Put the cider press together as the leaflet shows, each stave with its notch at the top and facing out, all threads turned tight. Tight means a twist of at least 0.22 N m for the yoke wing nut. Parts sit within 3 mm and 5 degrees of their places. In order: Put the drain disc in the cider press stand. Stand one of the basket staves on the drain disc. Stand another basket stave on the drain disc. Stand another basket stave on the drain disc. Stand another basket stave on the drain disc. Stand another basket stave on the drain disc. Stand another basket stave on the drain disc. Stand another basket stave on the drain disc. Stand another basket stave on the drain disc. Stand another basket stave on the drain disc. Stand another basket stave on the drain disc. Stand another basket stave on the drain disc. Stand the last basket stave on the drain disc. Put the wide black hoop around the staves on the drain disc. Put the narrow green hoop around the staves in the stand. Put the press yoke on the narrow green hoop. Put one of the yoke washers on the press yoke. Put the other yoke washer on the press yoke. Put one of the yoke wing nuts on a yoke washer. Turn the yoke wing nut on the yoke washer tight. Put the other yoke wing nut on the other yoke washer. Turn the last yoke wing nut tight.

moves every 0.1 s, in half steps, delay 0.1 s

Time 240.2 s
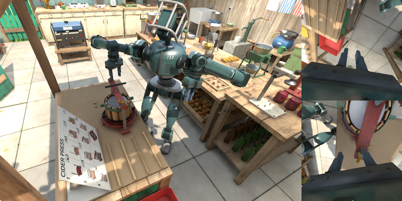C540 R446643482500600499436500423056e409608544 L561636417488596476581523554024e636612439

R463500514
R481500507500500502500
R493502495
R500502488
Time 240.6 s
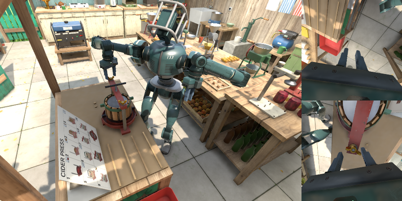C540 R442643484500600499436499423056e409610548 L560636417488596476581523554024e636612439

R502502488
R501500492
R501500496
hold
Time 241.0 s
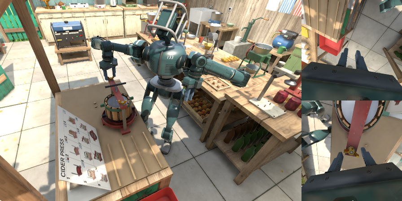C540 R442643481500600499436499423056e409609546 L560636417488596476581523554024e636612439

hold
R500500500500500500474
hold
hold
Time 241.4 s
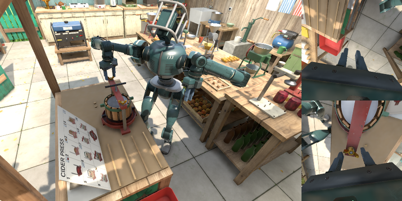C540 R442643481500600499436499423040e409609546 L561636417488596476581523554024e636612439

hold
hold
hold
hold
R500500500500504500500
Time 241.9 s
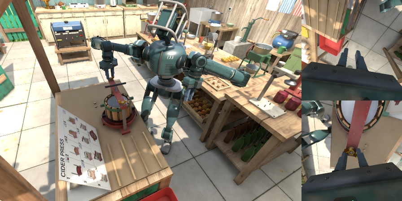C540 R442643481500600499436499423030e409609546 L561636417488596476581523554024e636612439

R500500500500510500500
R500500500500532500500
R500500500500558500500
R502500500500582500500e502490502
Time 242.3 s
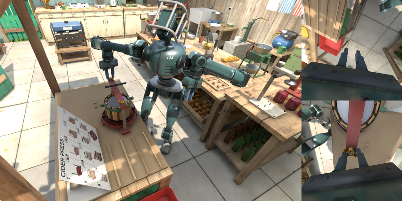C540 R442643482500600499420499440030e409609546 L561636417488596476581523554024e636612439

R502500500500594500500
R502500500500590500500
R502500500498578500500
R502500500498560500500
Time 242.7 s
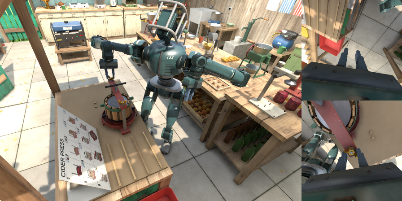C540 R442643482500600499400500505030e409608546 L560636417488596476581523554024e636612439

R502500500500548500500
R502500500502542500500
R502500500500540500500
R502500500500540500500e501492504
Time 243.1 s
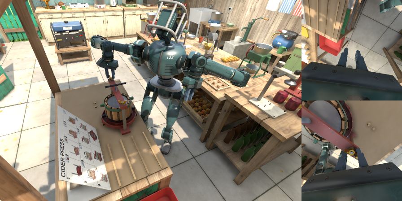C540 R442644482500600499407500536030e409607546 L560636417488596476581523554024e636612439

R500500500500540500500
R500500500500538500500
R500500500500538500500
R500500500500540500500
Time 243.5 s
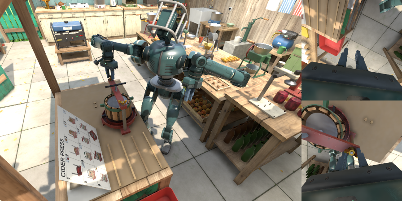C540 R442644481499600499418500558030e410606546 L561636417488596476581523554024e636612439

R500500498500540500500
R500500498500540500500
R500500500500498500500
R500500500500480500500
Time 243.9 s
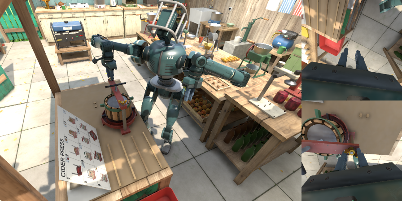C540 R442644481500600500430500571030e410606546 L560636417488596476581523554024e636612439

hold
hold
hold
R500500500500500500510
hold
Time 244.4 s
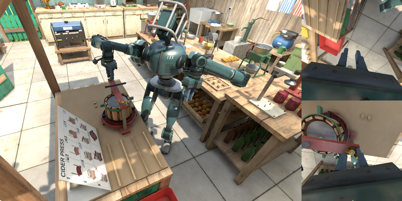C540 R442644481500600500427500568032e410606546 L560636417488596476581523554024e636612439

hold
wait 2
R500498500
R500494500
R500482500500498500500
